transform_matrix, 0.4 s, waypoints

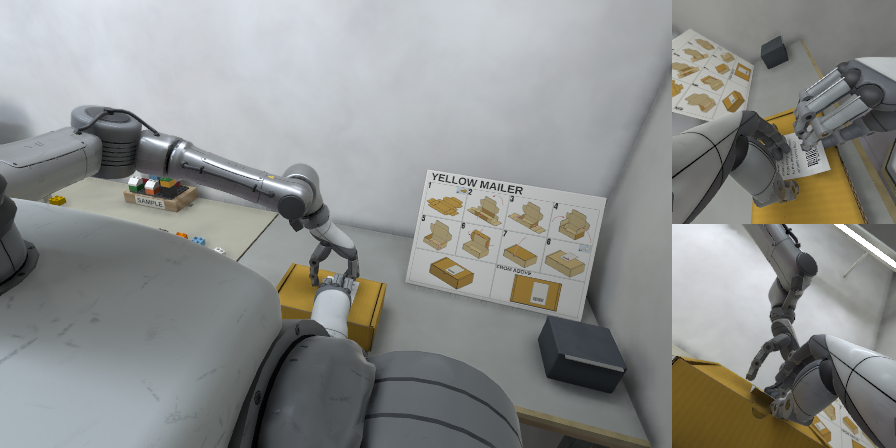R 552 -73 899, 84 8 -54, 54 1 84, 26, tips 15 27 135, 25 70 136, 7 70 135, -11 70 131. L 610 -51 890, -15 15 -98, -29 94 18, 40, tips 14 -22 134, 25 -80 135, 7 -76 134, -10 -79 131. Base. Camera -45 -214 1437, 84 20 -50, 26 -96 6
right matrix: -0.073 0.537 0.840 0.552 0.997 0.008 0.082 -0.073 0.037 0.843 -0.536 0.899; gripper: 0.026; thumb: 0.015 0.027 0.135; index: 0.025 0.070 0.136; middle: 0.007 0.070 0.135; ring: -0.011 0.070 0.131
left matrix: -0.947 -0.287 -0.146 0.610 -0.307 0.940 0.147 -0.051 0.095 0.184 -0.978 0.890; gripper: 0.040; thumb: 0.014 -0.022 0.134; index: 0.025 -0.080 0.135; middle: 0.007 -0.076 0.134; ring: -0.010 -0.079 0.131
base: 0.000 0.000 0.000

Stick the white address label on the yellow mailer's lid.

right matrix: -0.077 0.544 0.836 0.540 0.996 0.009 0.086 -0.072 0.039 0.839 -0.543 0.902; gripper: 0.024; thumb: 0.015 0.030 0.134; index: 0.025 0.070 0.135
left matrix: -0.943 -0.289 -0.164 0.610 -0.315 0.934 0.167 -0.047 0.105 0.209 -0.972 0.878; gripper: 0.050; index: 0.025 -0.085 0.136; middle: 0.006 -0.092 0.139; ring: -0.012 -0.087 0.133
